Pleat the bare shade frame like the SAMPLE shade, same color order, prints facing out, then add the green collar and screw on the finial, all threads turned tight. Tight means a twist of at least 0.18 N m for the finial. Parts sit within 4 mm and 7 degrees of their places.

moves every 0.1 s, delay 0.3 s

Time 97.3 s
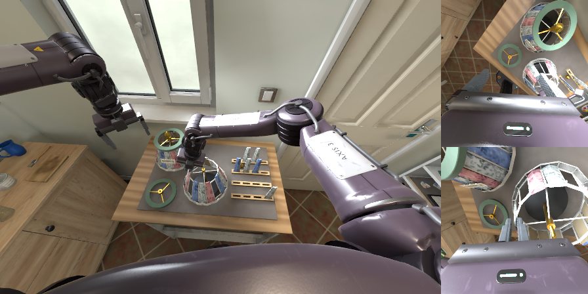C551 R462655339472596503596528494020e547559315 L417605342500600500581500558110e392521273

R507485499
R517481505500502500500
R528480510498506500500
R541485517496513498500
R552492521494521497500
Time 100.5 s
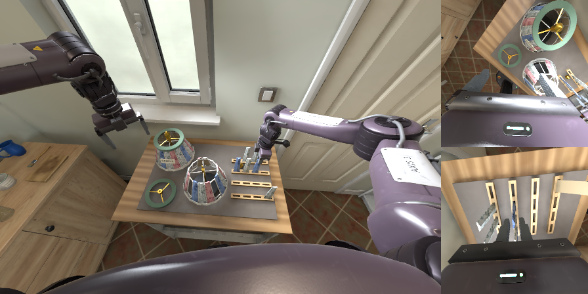C551 R552664358500600500493500400020e594564304 L417605342500600500581500558110e392521273

R500499499500500500480
hold
hold
R500499498
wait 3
R501498499
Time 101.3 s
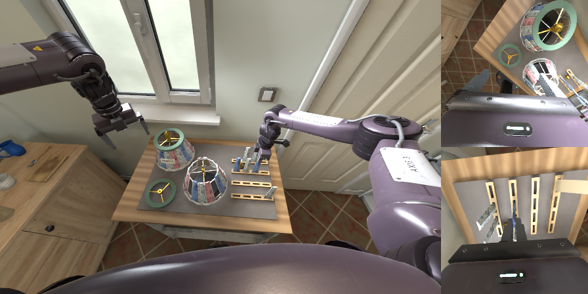C551 R551664358500600500493500400005e594564305 L417605342500600500581500558110e392521273

R501493499
R500485499
R500475498500499500500
R500464498500496499500e502482500
R499454498501487499500e501468503
R498447497501475498500e498453502
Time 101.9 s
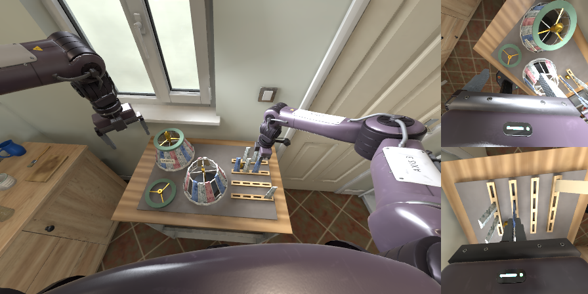C551 R551659358500600500493500400004e595561304 L417605342500600500581500558110e392521272

R497448496501467497500e493448501
R493454497500464497500e490455500
R488463497500462497500e486469502
R480469497500462497500
R473476498500462496500
